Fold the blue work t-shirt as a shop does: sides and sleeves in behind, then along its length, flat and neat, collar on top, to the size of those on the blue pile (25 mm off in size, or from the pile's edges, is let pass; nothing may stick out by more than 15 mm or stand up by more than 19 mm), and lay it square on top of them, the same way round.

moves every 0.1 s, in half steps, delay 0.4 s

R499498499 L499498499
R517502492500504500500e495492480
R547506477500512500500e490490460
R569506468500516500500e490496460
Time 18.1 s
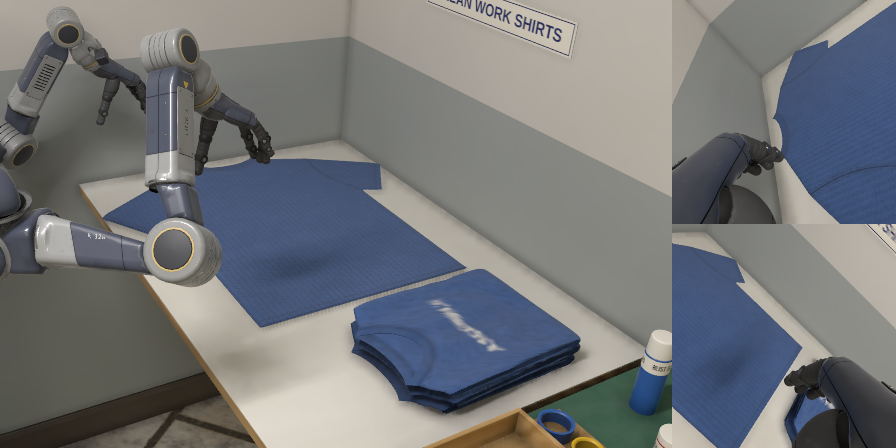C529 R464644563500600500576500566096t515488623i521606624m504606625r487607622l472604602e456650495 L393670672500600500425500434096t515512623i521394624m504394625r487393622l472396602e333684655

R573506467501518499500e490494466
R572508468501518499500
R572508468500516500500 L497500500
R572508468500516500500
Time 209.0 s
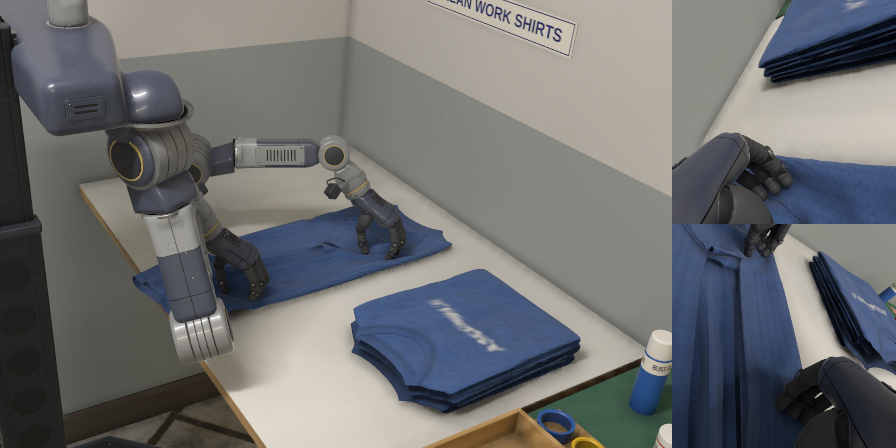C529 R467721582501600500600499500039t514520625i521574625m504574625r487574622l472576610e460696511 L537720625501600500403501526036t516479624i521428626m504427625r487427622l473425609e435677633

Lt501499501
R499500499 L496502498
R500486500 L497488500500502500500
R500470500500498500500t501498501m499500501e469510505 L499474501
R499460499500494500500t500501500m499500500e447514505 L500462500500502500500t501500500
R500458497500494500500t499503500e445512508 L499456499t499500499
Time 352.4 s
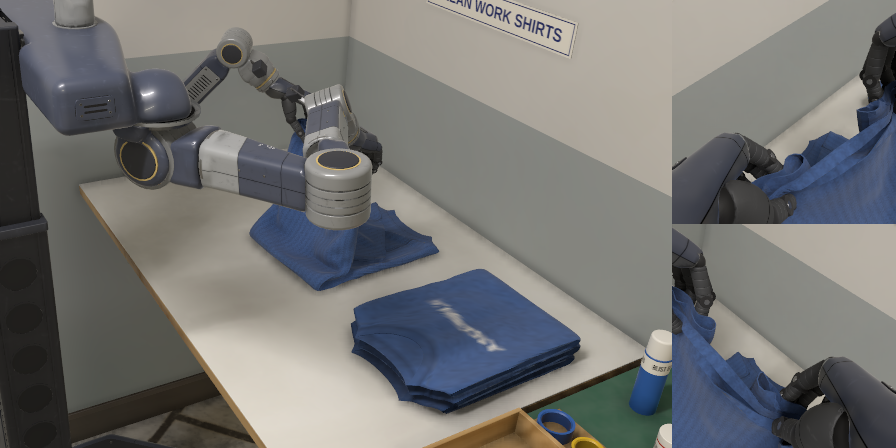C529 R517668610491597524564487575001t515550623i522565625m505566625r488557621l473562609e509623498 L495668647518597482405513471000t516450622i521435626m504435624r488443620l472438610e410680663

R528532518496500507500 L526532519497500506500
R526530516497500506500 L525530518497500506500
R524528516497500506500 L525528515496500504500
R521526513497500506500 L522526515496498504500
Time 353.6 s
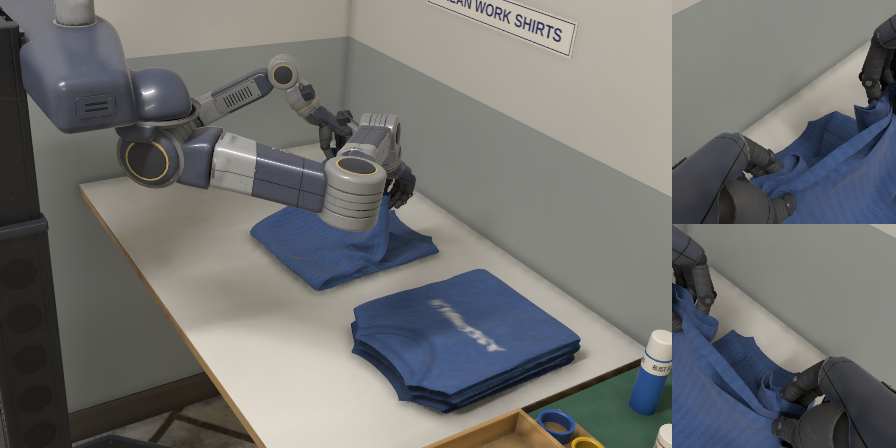C529 R534687621478596515565503576001t515550623i522565625m505566625r488557621l473562609e514632515 L511687658505596473404497471000t516450622i521435625m504435624r488443620l472438610e416677662

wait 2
R503504503500500503500 L504506502499500501500
R508512506 L511512506497500503500
R514518509497500503500 L515516510498500504500
R518520510496500504500 L518520513497500506500
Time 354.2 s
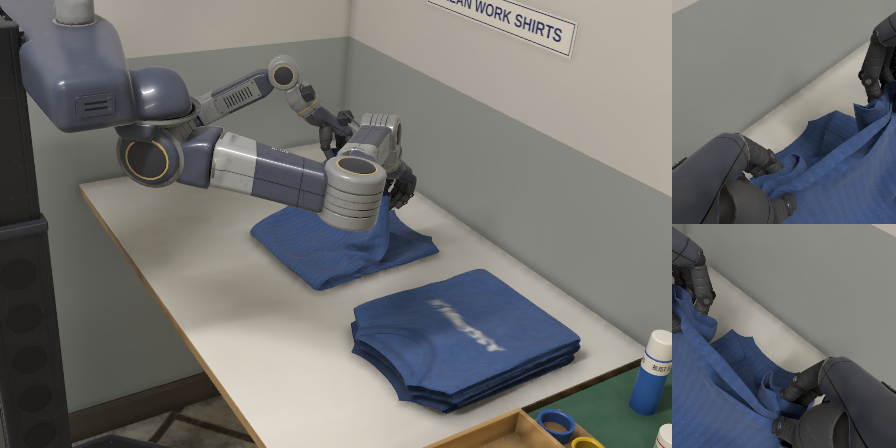C529 R534687621478596515565503576001t515550623i522565625m505566625r488557621l473562609e514633516 L511687658505596473404497471000t516450622i521435625m504435624r488443620l472438610e416677662

R519522512497500506500 L519524515497500506500
R521524513497500506500 L522524515497500506500
R522526512496500507500e502510534 L522526515497500506500
R524526513496502507500 L524526516496498504500
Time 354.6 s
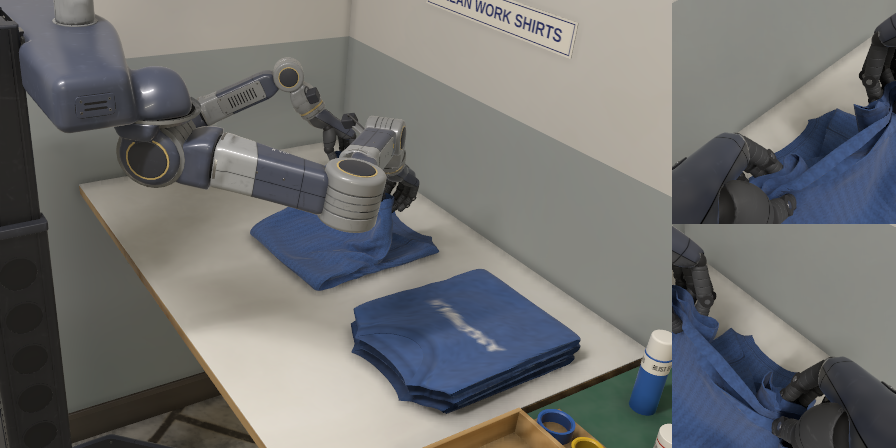C529 R536690623476596514565505576001t515550623i522565625m505566625r488557621l473562609e515634518 L514690659503596472404495471000t516450622i521435625m504435624r488443620l472438610e418676662

R525526515496502504500 L526526516494498505500
R525526515497500506500 L525526518496500507500
R525526515497500506500 L525528518497500506500
R524526513496500507500 L525526518498500504500
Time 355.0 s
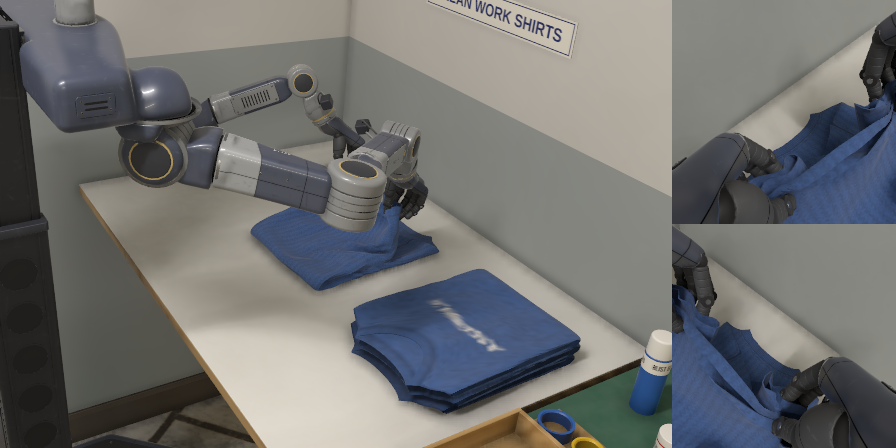C529 R541695625471595511564511576001t515550623i522565625m505566625r488557621l473562609e515637524 L519696663498595469405489472000t516450622i521435625m504435624r488443620l472438610e422673662

R524526513496500504500 L525524515498500504500
R522524515497500503500 L525522515497500506500
R519522512497500503500 L522520515
R518518510497500503500 L519518515499498501500
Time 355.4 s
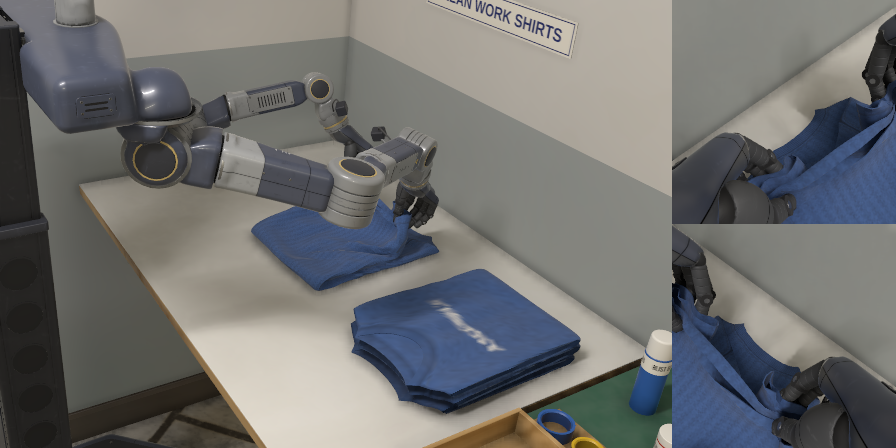C529 R546702629467594509564516575001t515550623i522565625m505566625r488557621l473562609e515641533 L524702666494594466405483472000t516450622i521435625m504435624r488443620l472438610e428668661

R517514509497500503500 L515516513498498504500
R513512507 L511512509
R506508503499500501500 L506506503500500500500
hold
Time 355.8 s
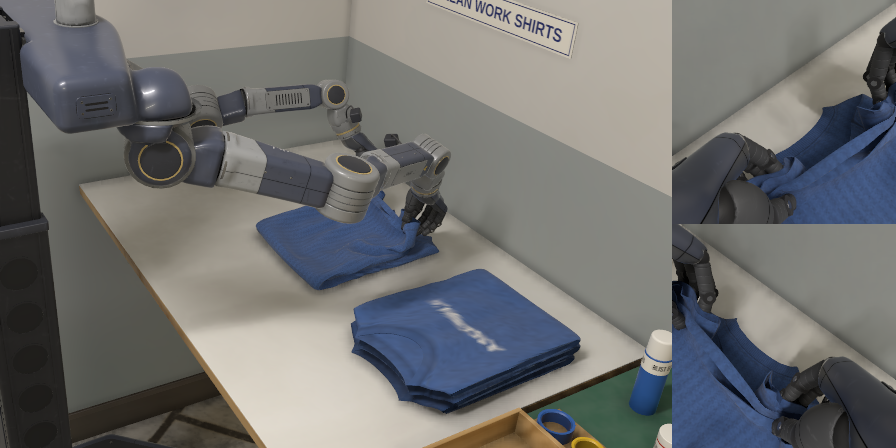C529 R552707632463593506563520575001t515550623i522565625m505566625r488557621l473562609e513644543 L530707670490593464406479473000t516450622i521435625m504435624r488443620l472438610e436660659

R496496498
hold
hold
hold
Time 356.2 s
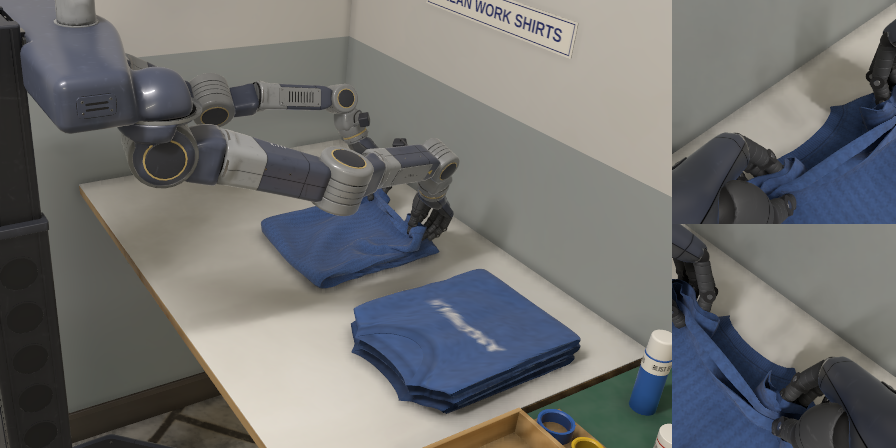C529 R555710634461592504563523574001t515550623i522565625m505566625r488557621l473562609e511644551 L534711672488592462407477473000t516450622i521435625m504435624r488443620l472438610e442652657

L493496498
R496498496 L492496497
hold
hold
hold
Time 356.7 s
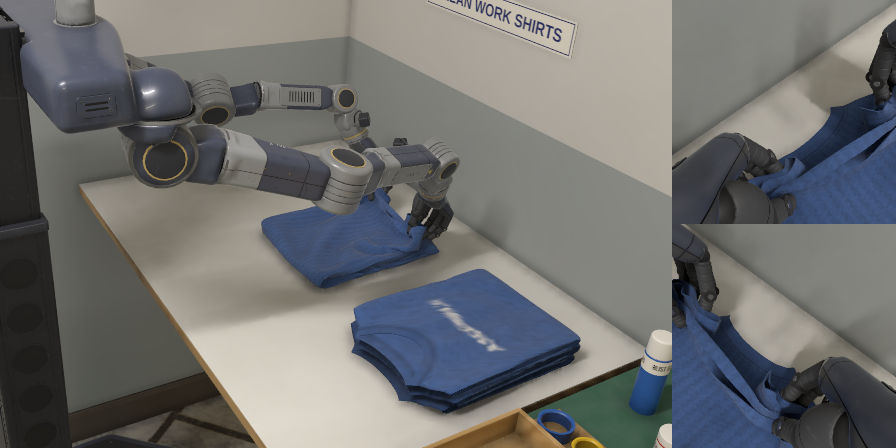C529 R555710634461592504563523574001t515550623i522565625m505566625r488557621l473562609e511644551 L534710672489592462407477472000t516450622i521435625m504435624r488443620l472438610e442652657

hold
Rt504530483i498481493m500489496r500501500l499501500 Lt503474484i499520493m500507497r500499501l500499500
Rt502509494i498491497m500496498r500508501l499507501 Lt501494495i499509497m500501499r500492501l500494500
Rt500481501i499504500m499505500r500511501l500512501 Lt499520502i499496500m500493501r500485502l499488500
Rt500473501i499510500m499509500r500515501l499514500 Lt499530502i499490500m500490501r500488501l500487500
Rt500467501i500512501m499510501r500511500l500510499 L496498498t499533502i500488500m500490501r500489500
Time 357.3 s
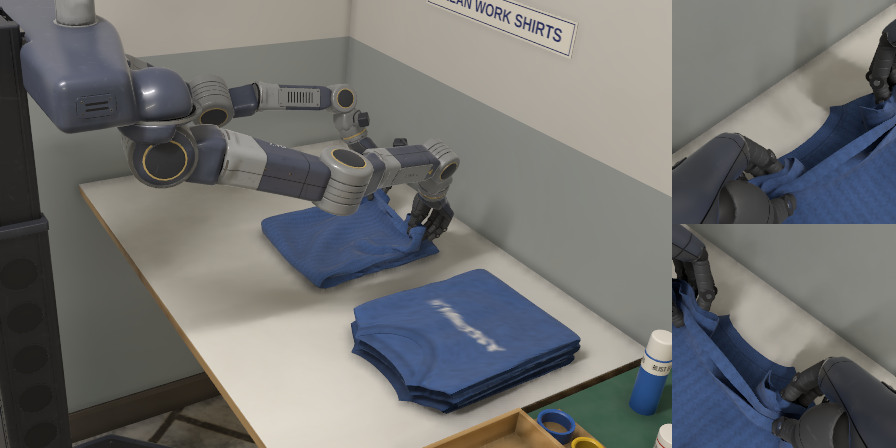C529 R555710634461592504563523574001t515550623i522565625m505566625r488557621l473562609e511644551 L533710672489592462407477472000t516450622i521435625m504435624r488443620l472438610e441653657

Rt500479500i500508500m500506500r500508500 Lt499519501m500495500r500493500
Rt500492500i500502500m500501500l501502500 Lt500506500i500498500
Ll500499500
hold
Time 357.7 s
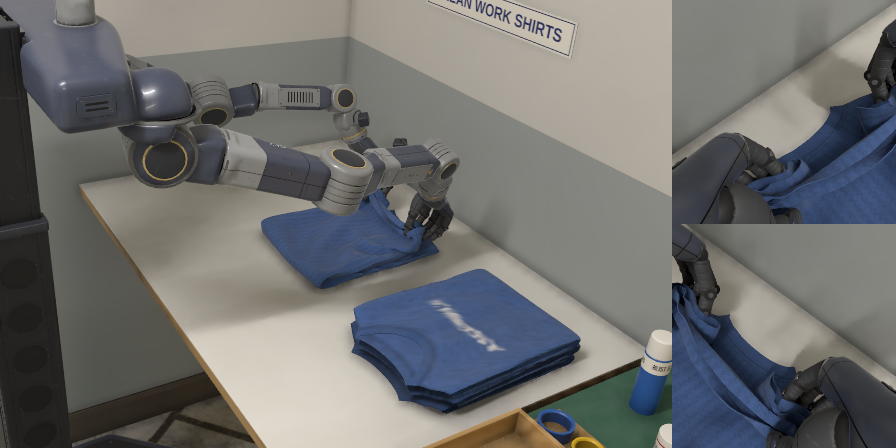C529 R555710633461592504563523574025t515531624i521571625m504572625r488570622l472575610e511644551 L533710672489592463407477472027t515471624i521429625m504428625r488430622l472425610e441653657

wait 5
R497498500501500499500 L496498498501500499500
R500500500504500493500 L497498500503500494500
R500500500507500490500 L497500500506500492500
R500500500507502490500 L500502500507500487500
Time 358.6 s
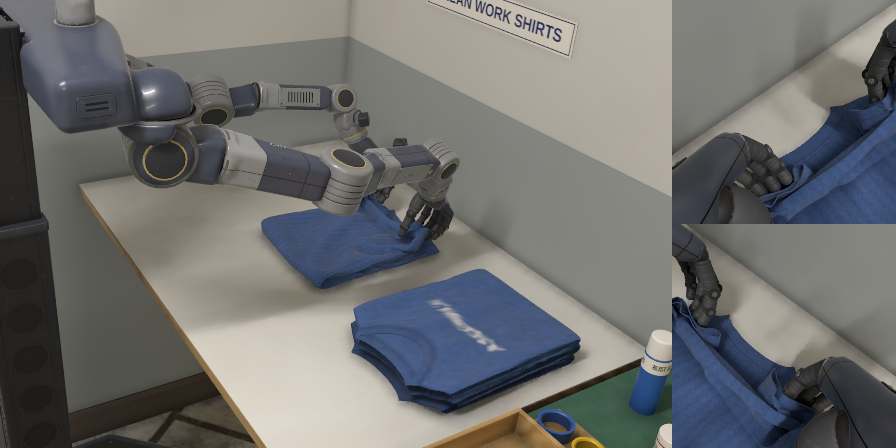C529 R555710634461592504563523574042t515518624i521575625m504575625r488575622l473578609e511644551 L533710672489592462407477472042t515482624i521425625m504425625r488424622l472422610e441653657

R501500501507502487500 L501500501509500486500
R503500503509500486500e503500483 L501500501507500487500
R504502502509500486500 L501502501509500486500
R507500502509500486500 L503502503510500485500
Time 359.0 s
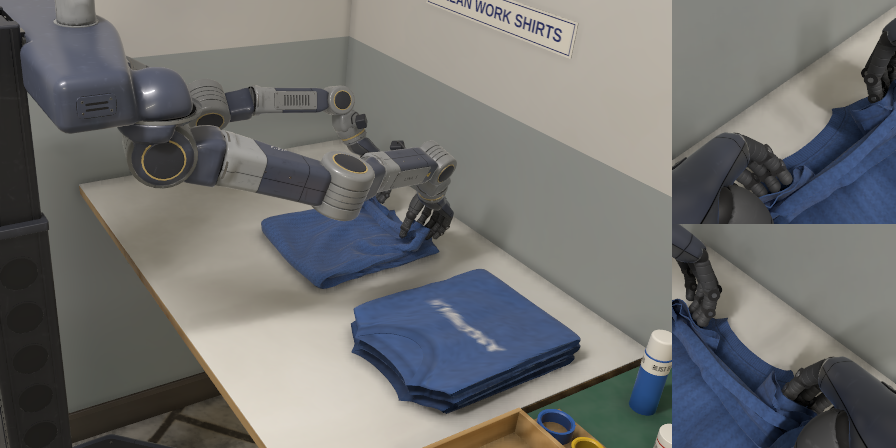C529 R555711634466594508564517575042t515518624i521575625m504575625r488575622l473578609e511645548 L534711673493594466406482472042t515482624i521425625m504425625r488424622l472422610e439656658

R504500504510500485500 L504500504509500483500
R506500503510500482500 L504500504509500483500
R506502503510500482500 L504500504509500483500e481518504
R508500503512500483500 L504500507510500482500
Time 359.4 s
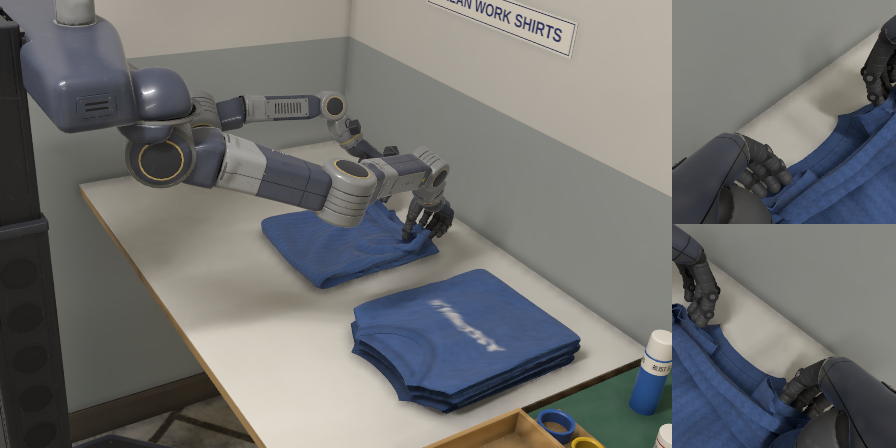C529 R557711635475596514565506575042t515518624i521575625m504575625r488575622l473578609e512646543 L535711673503596472404494471042t515482624i521425625m504425625r488424622l472422610e434663658

R511500503512500483500 L505500509512500481500
R513502502512500481500 L505502509512500481500
R514502503512500481500 L508500512512500481500
R515500505512500481500 L510500513512500481500
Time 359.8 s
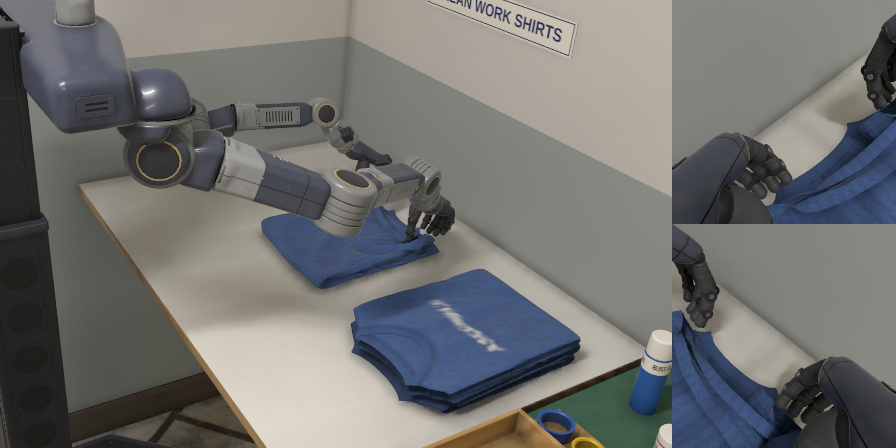C529 R560712636487597521565492576042t515518624i521575625m504575625r488575622l473578609e512648538 L537712675515597479405508471042t515482624i521425625m504425625r488424622l472422610e430668659

R521498505513500479500 L512500516513500479500
R527496508513500479500 L518496519513500479500
R524486508512500483500 L512484516510500482500
R510464499507500490500e506484492 L498462507
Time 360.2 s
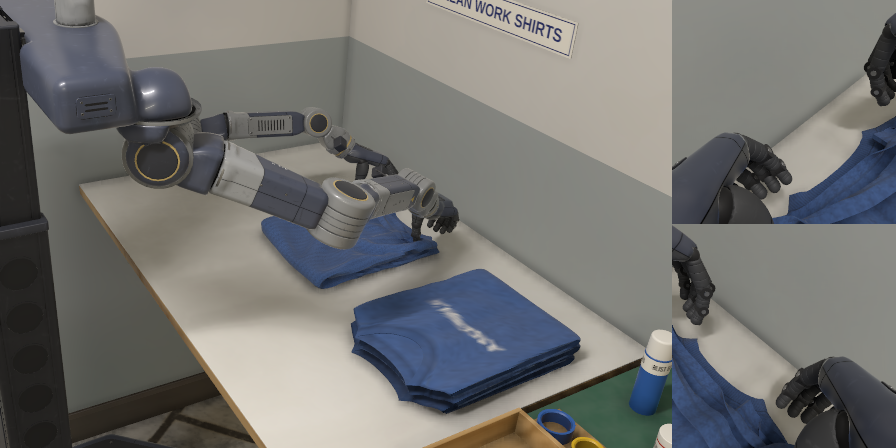C529 R564712638501595530563476574042t515518624i521575625m504575625r488575622l473578609e511652535 L540712678528595488407524473042t515482624i521425625m504425625r488424622l472422610e426673658

R496446490502500496500e516462479 L486446500501498499500
R486442483496502498500e516458474 L477442496501498504500
R479448478491502503500e514462474 L471450492503498509500
R475456474489502505500e511462473 L464460490501498513500
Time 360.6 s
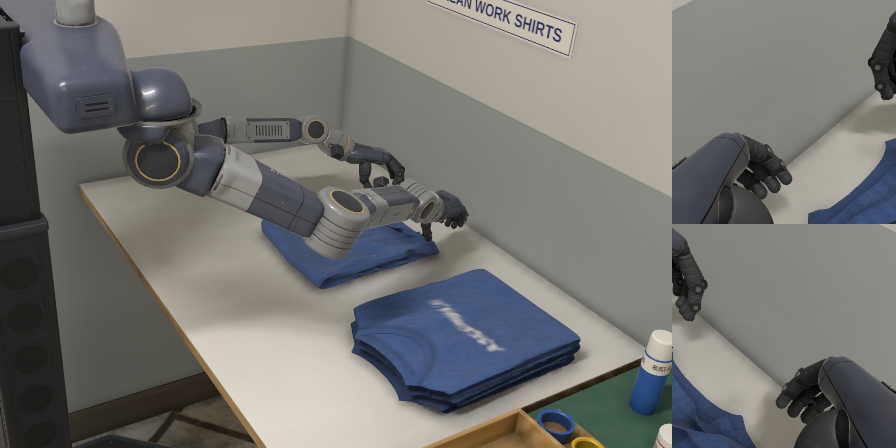C529 R570710640513591539559462571042t515518624i521575625m504575625r488575622l473578609e509656536 L544710682541591496411539476042t515482624i521425625m504425625r488424622l472422610e424675657

R471464467487504504500 L455466490501498513500
R466468461487504504500 L448466489502496514500
R460468455486504505500 L442468486501496516500
R458468452486502505500 L438470484501498516500
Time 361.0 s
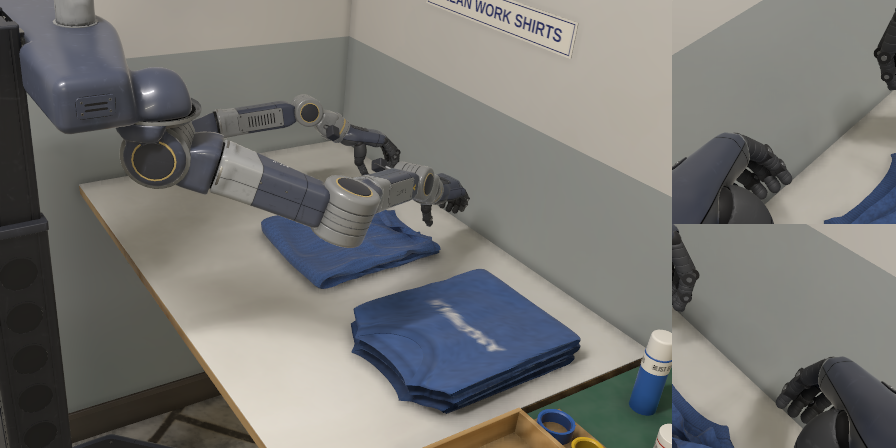C529 R567699636513593535559464572042t515518624i521575625m504575625r488575622l473578609e513647529 L538699681537593498410536475042t515482624i521425625m504425625r488424622l472422610e421676659

R455472449486502505500e500466462 L433474481502498514500
R453476448486502505500e498464463 L430478481502498514500
R451478448486504505500e495470463 L431480480501498516500
R451482450486504505500e494472467 L433480478501498516500e481504509
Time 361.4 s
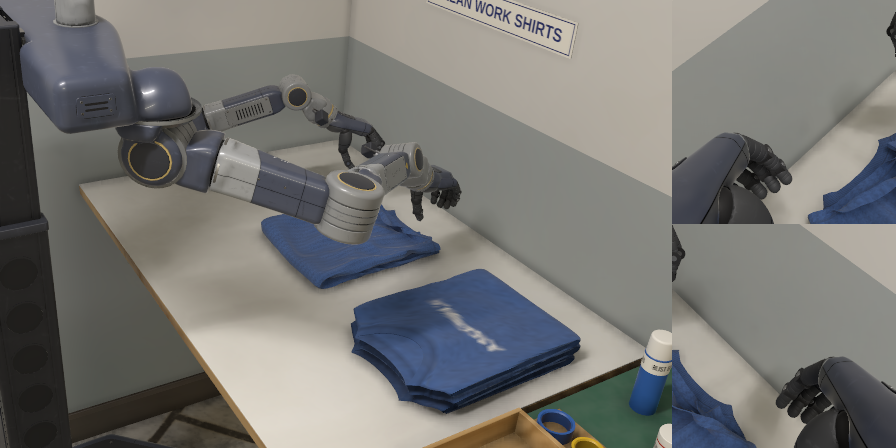C529 R560692626511596525562473573042t515518624i521575625m504575625r488575622l473578609e514641521 L527692679527596500407526473042t515482624i521425625m504425625r488424622l472422610e417678660

R450484453486502505500e494472470 L436482478500498514500
R452484458486502505500e494474473 L438486478500498514500
R453486462489502505500e494476476 L441488478501498513500
R454488463494502505500 L444488478500498508500
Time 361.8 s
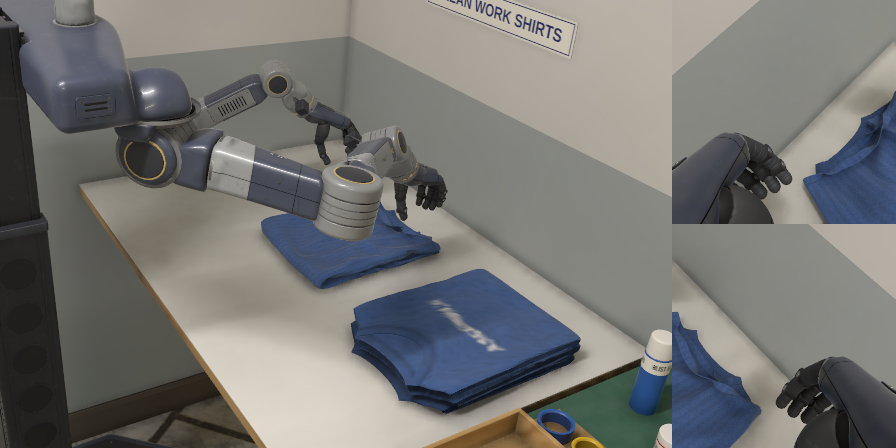C529 R551687614509598515565483574042t515518624i521575625m504575625r488575622l473578609e513634511 L512687674517598502406517471042t515482624i521425625m504425625r488424622l472422610e412681660

R454488463496502504500 L447488479500498506500
R457488463 L448488477500498506500
R459488465497502503500 L448490477498498504500
R457490466497502503500e488486476 L451492477498498504500
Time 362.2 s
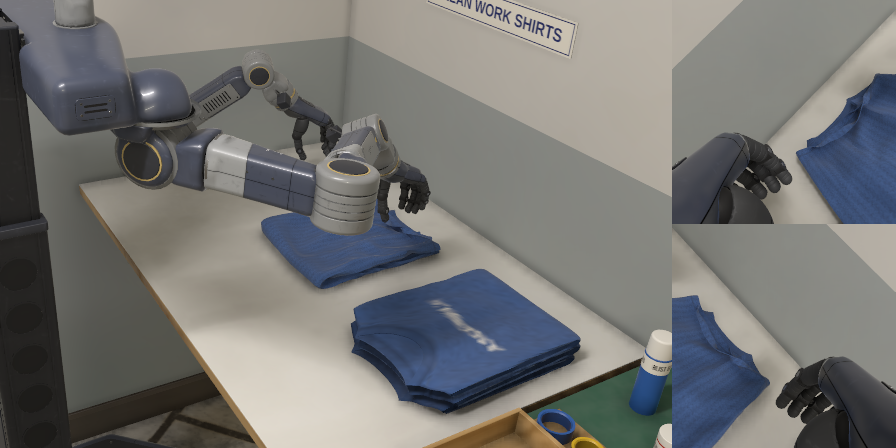C529 R541684605506600506567491574042t515518624i521575625m504575625r488575622l473578609e512629504 L499684670509600503405509469042t515482624i521425625m504425625r488424622l472422610e408683661

R459492468497502503500e487484477 L453492479498500504500
R460492469497502503500e487486477 L453492479498500504500
R461494471 L454492480498498504500
R463494472497500503500 L457494480
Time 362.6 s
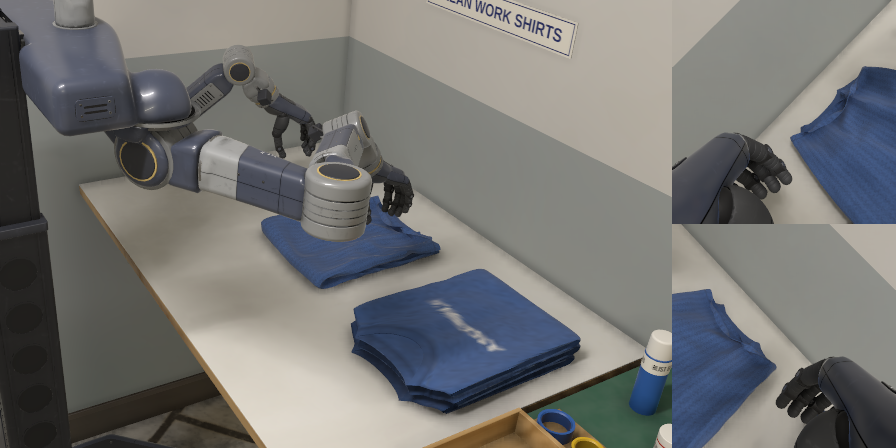C529 R532682597504600504568494573042t515518624i521575625m504575625r488575622l473578609e509627497 L488682665506600502406506467042t515482624i521425625m504425625r488424622l472422610e404686659

R464494471497502503500 L460494480498498504500
R464494473497502503500 L461496479
R468496475 L462496480
R468498478499500501500e488492487 L464498482499498501500
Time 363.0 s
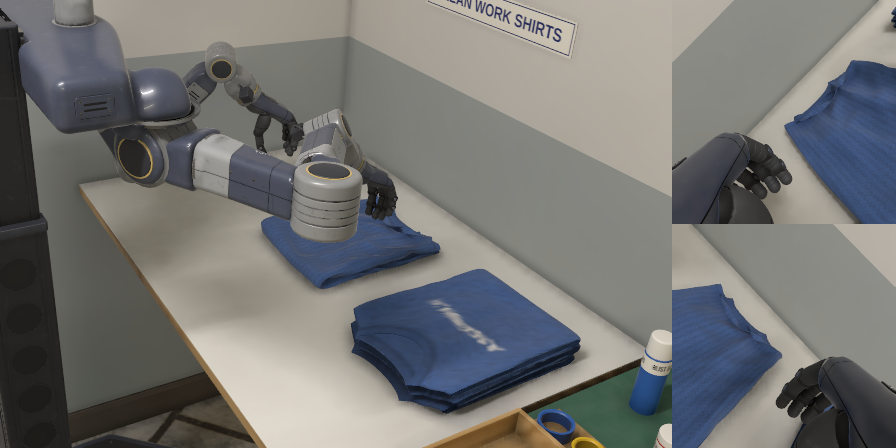C529 R523681590503600503569496572042t515518624i521575625m504575625r488575622l473578609e505624491 L478680660503600501406504466042t515482624i521425625m504425625r488424622l472422610e400688657

R470498479499502501500 L468498483498498504500
R474498481497502503500 L469498485
R479500487 L478500488
R487500493 L489500494
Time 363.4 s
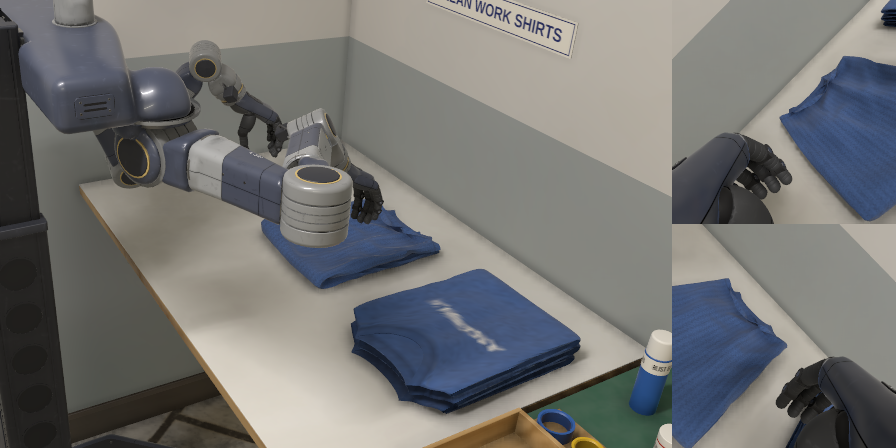C529 R516680584501600501570498571042t515518624i521575625m504575625r488575622l473578609e502624486 L470680656502600501406502465042t515482624i521425625m504425625r488424622l472422610e398690654

hold
hold
hold
L497498500
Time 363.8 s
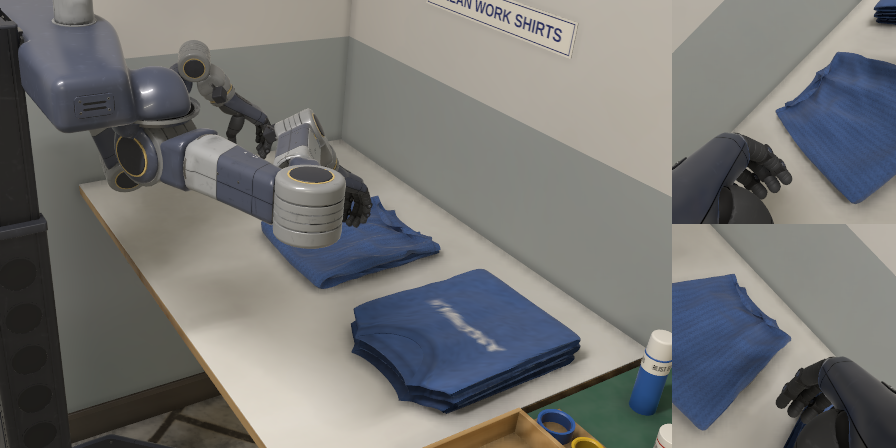C529 R511680580500600500571500571042t515518624i521575625m504575625r488575622l473578609e500622483 L464680653500600500407500464042t515482624i521425625m504425625r488424622l472422610e396691652

hold
R499498501
hold
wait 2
Li500499500
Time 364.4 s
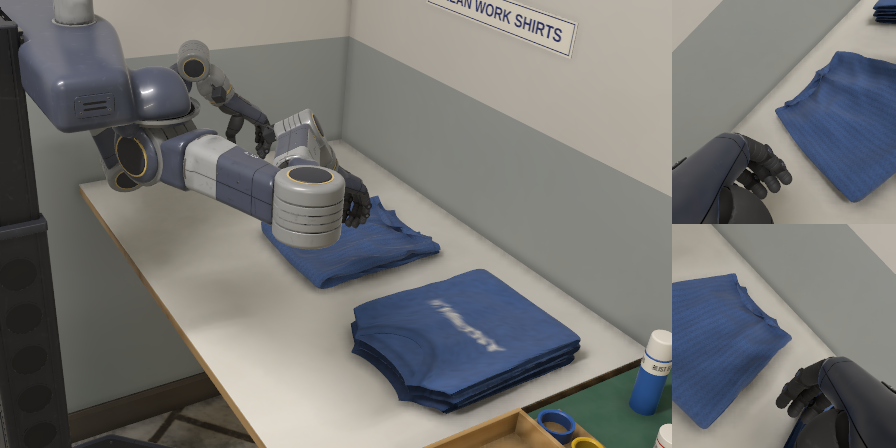C529 R511680580500600500571500571042t515518624i521575625m504575625r488575622l473578609e500622483 L464680653500600500407500464042t515482624i521425625m504425625r488424622l472422610e396691652

Lt500506502i501492502m500496501r500505498l500501500
Lt500516502i502485502m501486502r500519489l502514497
Lt500525500i502475500m501476501r501532470l506531484
Lt500524497i502478497m502474499r503530456l507537462
Li501485497r502516458l503524455
Lr501504478l501507468
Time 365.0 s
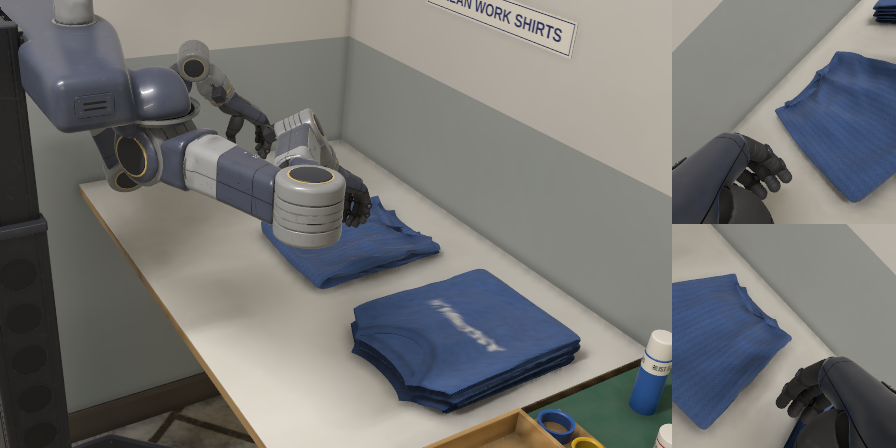C529 R511680580500600500571500571042t515518624i521575625m504575625r488575622l473578609e500622483 L464680653500600500407500464049t515485625i521420627m504423626r488427620l472423610e396691652

Lr500500493l500499486
Lr500500498
Lr500500498l500500498
Rt500496501i500506502m500503501r500498499 Lr500500498
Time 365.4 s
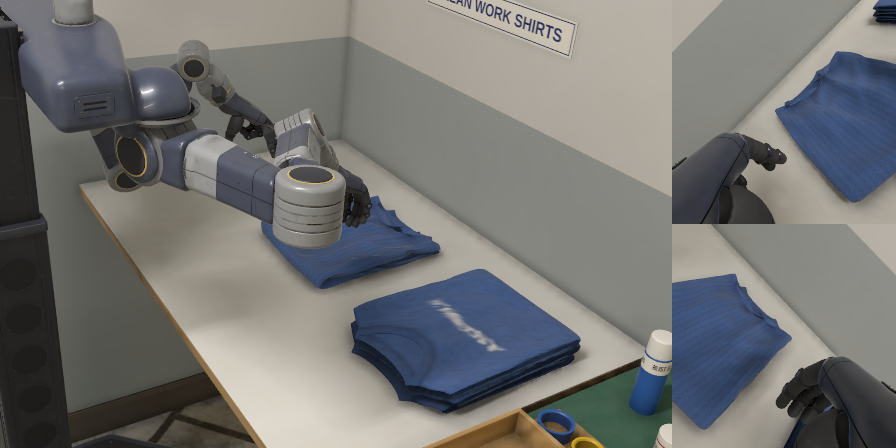C529 R512680580500600500571500571042t515518624i521575625m504575625r488575622l473578609e500622483 L464680653500600500407500464096t515511623i523397625m506395626r490460573l479462568e396691652

Rt499486501i501516502m501512501r500483491l501491499 Lr500500498
Rt500476500i502525500m502523501r501470474l504473488 Lr500500498
Rt500475498i503523497m502527499r502470456l506462467
Rt500482497i502515497m502520499r501482456l505472454
Rt500492498r500495474l502488467
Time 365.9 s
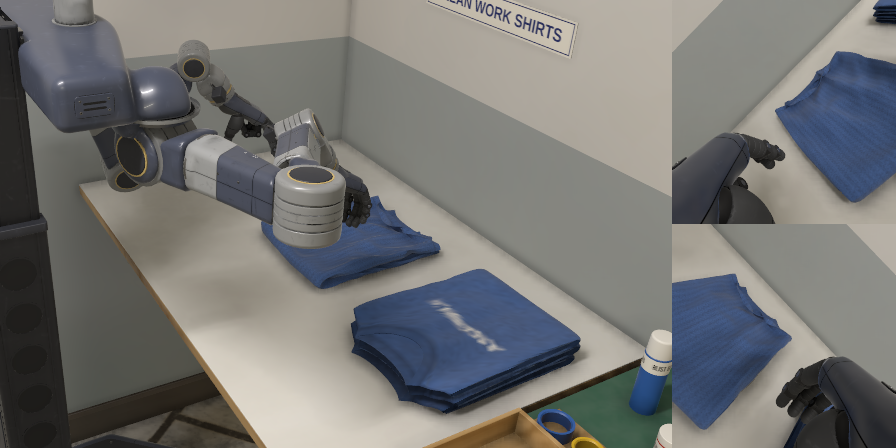C529 R511680580500600500571500571047t515516625i521579627m504576626r488574621l473578609e500622483 L464680653500600500407500464096t515512623i523394624m506394625r490460568l478461560e396691652

Rr501499492l500499482
Rr501500498l500501495
Rr501500498l500501497
Rr500501497
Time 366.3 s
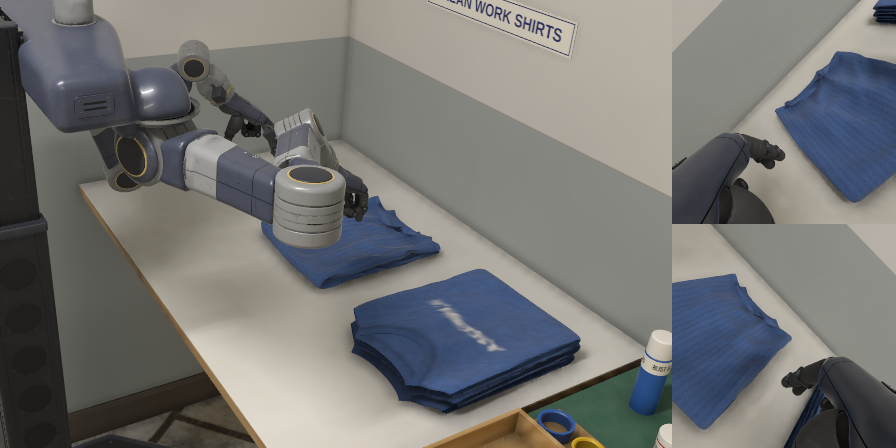C529 R511680580500600500571500571096t515489623i524604625m506605626r489540573l479538570e500622483 L464680653500600500407500464096t515512623i523394624m506394625r490460567l478461559e396691652

Rr500500498l501500499
Rr500500498
hold
hold
hold
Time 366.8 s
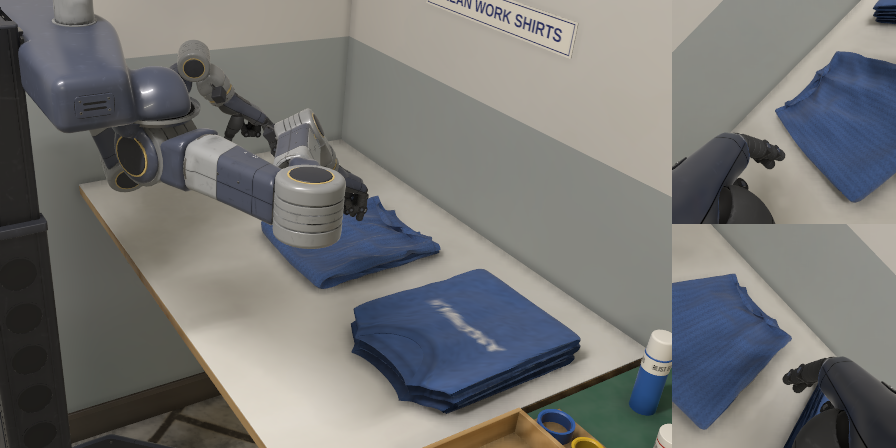C529 R511680580500600500571500571096t515488623i524606624m506606626r490541567l479539560e500622483 L464680653500600500407500464096t515512623i523394624m506394625r490460567l478461559e396691652

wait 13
R493504504501500499500t500501500i500496501m500499499 L500504494500500497500t500496501i500504501m500502500e494504500
R490510510504498496500t500510501i500487501m500490499 L503510489502502496500t500485501i500513501m500510500
R487514512506498495500t500511501i500486501m500488500 L505514487502502493500t500483501i500515501m500512500
R484514512506498495500t500515501i500488500m500487500 L506516486502502493500t500486500i500512500m500512500
R483518514506498495500t500513500i500489500m500487500 L508518485502502493500t500487500i500511500m500512500
R484520515506498495500t500513500i500488500m500488500e507524510 L509520483503502492500t500486500i500512500m500512500
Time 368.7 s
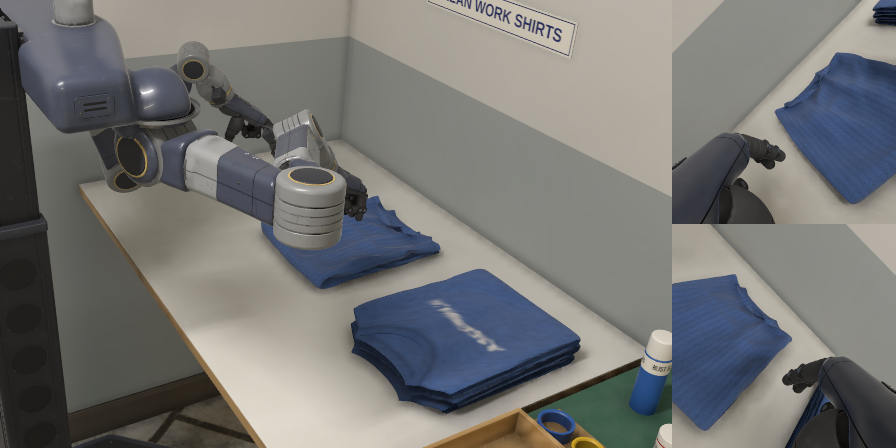C529 R511680581501600501571499571096t515489623i524603625m506605625r490540566l479539560e500623483 L465680652501600500407501464096t515510623i523397625m506395625r490460567l478461559e395691652

R483522516507498493500t500513500i500488500m500488500e505528509 L508522482505502490500t500492500i500512500m500512500
R484524515507498493500t500506500i500499500 L506524483503502489500t500495500i500505500m500512500
R483524514507496493500t501510499i500497499m500496499r500500499l500500499 L506526483503504489500t500497500i500505500m500505500
R483526514507496493500t500501500i500496500m500497500r500499500l499500500 L509526483503504489500m500504500
